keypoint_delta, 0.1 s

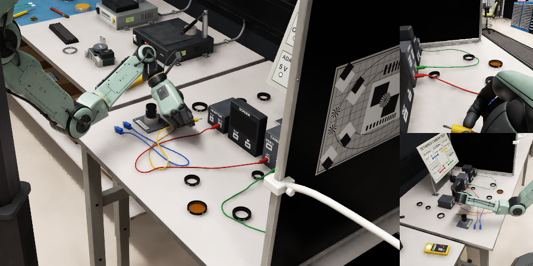R 24 1032 1620, 58 81 7, 11 0 -99, 0, tips 23 42 129, 25 67 130, 8 54 76, -13 51 68. Base. Camera 1098, 3 55 83, 100 -5 0

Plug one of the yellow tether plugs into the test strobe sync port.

R511486454511490512514490503t500507497i501492497m500500500r500499500 B500500500
